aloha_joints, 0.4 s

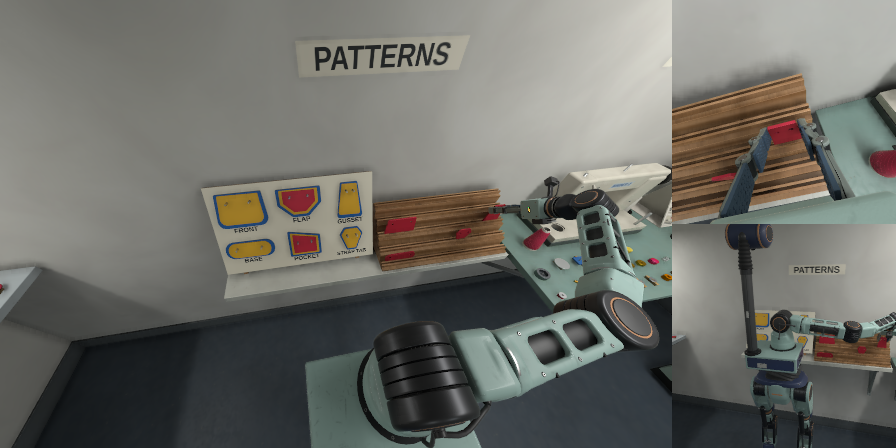R joints 92 98 99 53 -71 60 -48, 493 -609 173, 70 0 -71, 0 -100 0, 48. Torso joints 437. Base. Head -10 48. Camera -2 121 771, 66 -12 -74, -18 -98 0
[1.609, 1.716, 1.735, 0.928, -1.235, 1.040, -0.839, 0.35, 0.437, 0.000, 0.000, 0.000, -0.176, 0.837]

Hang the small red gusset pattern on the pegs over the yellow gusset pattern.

[1.632, 1.659, 1.743, 0.979, -1.223, 1.067, -0.781, 0.26, 0.437, 0.000, 0.000, 0.000, -0.176, 0.837]
